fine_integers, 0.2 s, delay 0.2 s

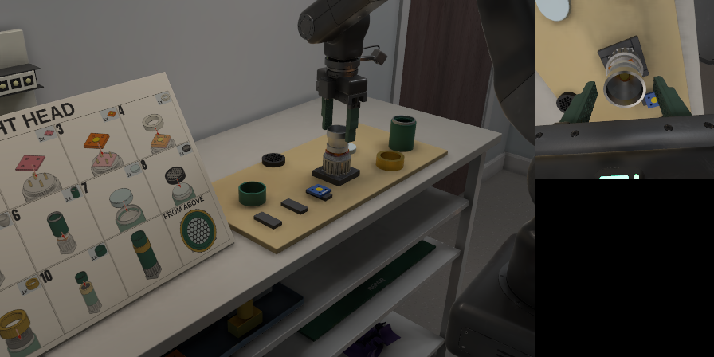R 558 -183 120, 0 0 -100, -94 34 0, 70. Base. Camera -36 760 560, 57 -69 -45, -77 -64 0
55793,-18305,12005,17993,-25740,-36,6994,0,0,0

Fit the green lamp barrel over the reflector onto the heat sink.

55759,-18728,12980,18046,-25698,-44,7649,-3,5,0
